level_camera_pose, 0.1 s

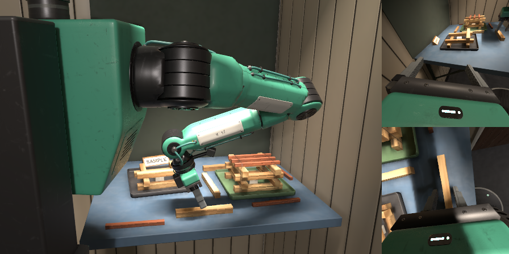R 31 461 875, 38 92 11, 18 4 -98, 40. L -474 398 1028, 83 24 50, 43 30 -85, 110. Base. Camera 510, 0 25 97, 100 0 0
R508615469538592511518504402040 L382599507583524550543530415110 B500500500

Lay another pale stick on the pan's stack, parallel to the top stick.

R509620469538592510518504402040
